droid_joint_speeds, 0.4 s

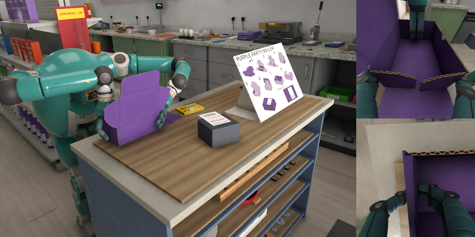R joints 123 53 -75 97 97 -95 -23, 520 -83 41, 0 -6 -100, -9 99 -6, 11, tips 0 -15 144, 12 13 145, -12 13 145. L joints 80 79 -48 108 131 -49 31, 509 101 46, 3 -86 -52, -100 -4 0, 126, tips 0 83 141, 12 -82 143, -12 -79 145. Torso joints 314. Base. Camera 1403 -488 513, -70 59 -41, 67 74 -5

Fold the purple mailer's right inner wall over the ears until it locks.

[-0.21, 0.29, 0.28, 0.10, 0.20, 0.31, -0.20, 0.87, 0.000, -0.004, -0.002, 0.000, 0.004, 0.000, 0.000, 0.003, 0.000, 0.00, 0.00, 0.00, 0.01, 0.00, 0.01, 0.01, 0.00, 0.000, 0.007, -0.003, 0.000, -0.006, -0.003, 0.000, 0.000, 0.000, 0.000, 0.000, 0.000, 0.000]
